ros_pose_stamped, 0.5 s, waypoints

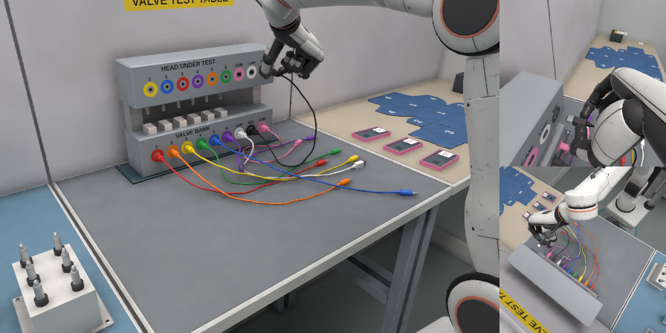R 754 -105 1058, 48 6 -87, 13 -99 1, 2, tips 25 49 154, 26 81 156, 9 64 89, -15 61 80, -31 60 72. Base. Camera -83 460 1312, 77 -45 -45, -50 -87 1
pose: {position: {x: 0.7536, y: -0.1048, z: 1.0577}, orientation: {x: -0.966, y: -0.066, z: -0.250, w: 0.013}}
gripper: {position: 0.0021}
thumb: {thumb_x: 0.0252, thumb_y: 0.0490, thumb_z: 0.1542}
index: {index_x: 0.0262, index_y: 0.0810, index_z: 0.1562}
middle: {middle_x: 0.0095, middle_y: 0.0638, middle_z: 0.0891}
ring: {ring_x: -0.0146, ring_y: 0.0611, ring_z: 0.0795}
little: {little_x: -0.0312, little_y: 0.0595, little_z: 0.0722}
base: {forward: 0.0000, left: 0.0000, turn_left: 0.000}

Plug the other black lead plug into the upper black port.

pose: {position: {x: 0.7655, y: -0.1027, z: 1.0573}, orientation: {x: -0.967, y: -0.048, z: -0.250, w: 0.017}}
gripper: {position: 0.0000}
thumb: {thumb_x: 0.0258, thumb_y: 0.0529, thumb_z: 0.1529}
index: {index_x: 0.0268, index_y: 0.0769, index_z: 0.1543}
middle: {middle_x: 0.0095, middle_y: 0.0638, middle_z: 0.0897}
ring: {ring_x: -0.0143, ring_y: 0.0613, ring_z: 0.0804}
little: {little_x: -0.0305, little_y: 0.0595, little_z: 0.0723}
base: {forward: -0.0001, left: 0.0001, turn_left: 0.000}
